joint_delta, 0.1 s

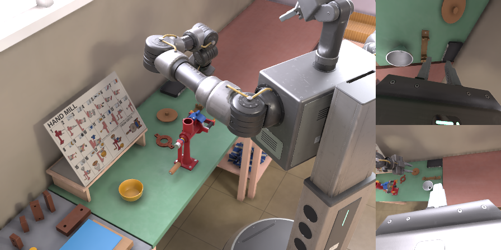R joints 110 66 -76 131 -66 1 -55, 511 -273 1112, 61 45 -65, 60 -80 0, 0. L joints 95 16 -99 97 -70 -22 103, 615 72 881, 47 -12 -88, 82 44 38, 34. Torso joints 658. Base. Camera -634 892 1908, 64 -40 -65, -53 -85 0

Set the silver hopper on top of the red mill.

R500500500499500501499501 L485437512387494602471500 B500500500
